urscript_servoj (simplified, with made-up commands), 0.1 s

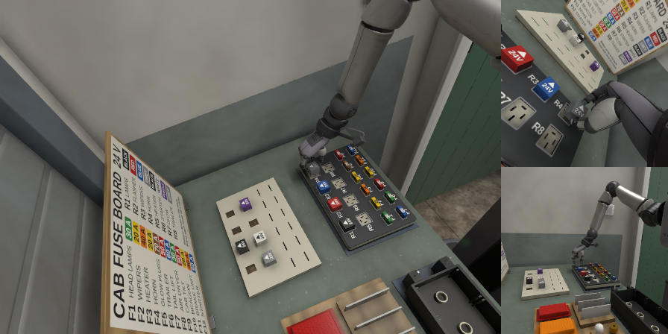R joints 142 41 -27 114 -53 20 7, 415 -377 72, 0 0 -100, 100 -2 0, 14, tips 12 21 104, 12 57 105, 6 37 54, -9 35 48. Torso joints 825. Base. Camera 643 93 737, -7 -64 -77, -92 33 -19
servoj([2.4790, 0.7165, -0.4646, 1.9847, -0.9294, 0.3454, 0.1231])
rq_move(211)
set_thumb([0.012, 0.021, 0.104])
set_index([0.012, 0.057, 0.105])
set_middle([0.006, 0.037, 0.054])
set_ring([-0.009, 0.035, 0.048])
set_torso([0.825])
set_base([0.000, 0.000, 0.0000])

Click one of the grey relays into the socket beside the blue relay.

servoj([2.4424, 0.6888, -0.4565, 1.9843, -0.8774, 0.3750, 0.1127])
rq_move(255)
set_thumb([0.012, 0.028, 0.103])
set_index([0.013, 0.050, 0.104])
set_base([0.000, 0.000, 0.0002])
